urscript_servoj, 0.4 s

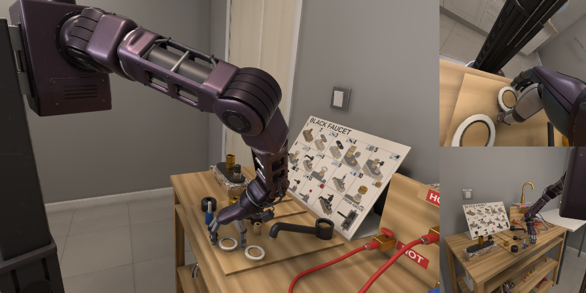R joints 60 65 -113 83 123 -57 -133, 286 -317 27, 0 0 -100, -62 79 0, 58, tips 13 4 105, 17 75 105, 3 74 105, -10 75 102, -23 77 91. Torso joints 839. Base. Camera -127 -720 474, 64 70 -31, 74 -67 3
servoj([1.0409, 1.1286, -1.9684, 1.4485, 2.1495, -0.9942, -2.3129])
rq_move(73)
set_thumb([0.013, 0.004, 0.105])
set_index([0.017, 0.075, 0.105])
set_middle([0.003, 0.074, 0.105])
set_ring([-0.010, 0.075, 0.102])
set_little([-0.023, 0.077, 0.091])
set_torso([0.839])
set_base([0.000, 0.000, 0.0000])

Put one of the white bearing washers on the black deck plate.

servoj([1.0417, 1.1292, -1.9691, 1.4495, 2.1490, -0.9942, -2.3127])
rq_move(163)
set_thumb([0.013, 0.013, 0.104])
set_index([0.017, 0.068, 0.105])
set_middle([0.003, 0.068, 0.105])
set_ring([-0.010, 0.065, 0.102])
set_little([-0.023, 0.066, 0.091])
set_base([0.000, 0.000, -0.0002])
